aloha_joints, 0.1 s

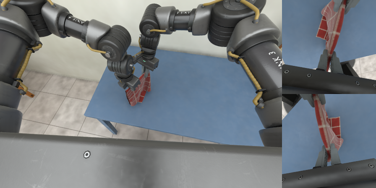R joints 96 -2 -109 73 -70 19 22, 535 3 193, -11 8 -99, 58 82 0, 10. L joints 98 13 -108 120 -69 -10 160, 441 71 193, 14 -10 -98, -57 -82 0, 10. Torso joints 779. Base. Head 3 60. Camera 116 3 697, 50 3 -87, 5 -100 0
[1.714, 0.226, -1.886, 2.087, -1.199, -0.181, 2.795, 0.09, 1.679, -0.031, -1.902, 1.280, -1.223, 0.327, 0.383, 0.09, 0.779, 0.000, 0.000, 0.000, 0.051, 1.048]

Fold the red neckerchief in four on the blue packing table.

[1.760, 0.240, -1.855, 2.090, -1.206, -0.106, 2.697, 0.05, 1.719, 0.012, -1.873, 1.352, -1.230, 0.341, 0.509, 0.05, 0.778, 0.000, 0.000, 0.000, 0.051, 1.048]
